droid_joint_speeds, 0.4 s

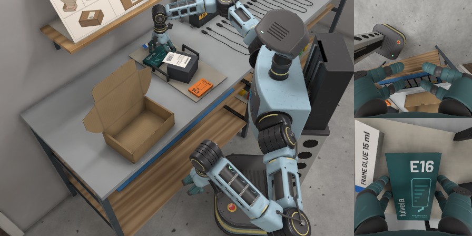R joints 116 60 -124 77 -75 80 43, 525 -426 26, 2 1 -100, -86 52 -1, 96, tips 19 -56 131, 19 56 131, -19 56 131, -19 -56 131. L joints 141 99 -108 127 -67 116 67, 298 359 150, -1 -14 -99, 87 49 -8, 28, tips 19 22 109, 19 -22 109, -19 -22 109, -19 22 109. Torso joints 542. Base. Camera 317 868 1122, 7 -62 -78, -100 -7 -3

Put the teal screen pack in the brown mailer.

[-0.01, -0.03, 0.00, -0.02, 0.00, 0.02, 0.00, 0.27, 0.000, 0.017, 0.000, 0.000, -0.017, 0.000, 0.000, -0.017, 0.000, 0.000, 0.017, 0.000, 0.00, 0.00, 0.00, 0.00, 0.00, 0.00, 0.00, 0.75, 0.000, 0.000, 0.000, 0.000, 0.000, 0.000, 0.000, 0.000, 0.000, 0.000, 0.000, 0.000, 0.000, 0.000, 0.000, 0.000]
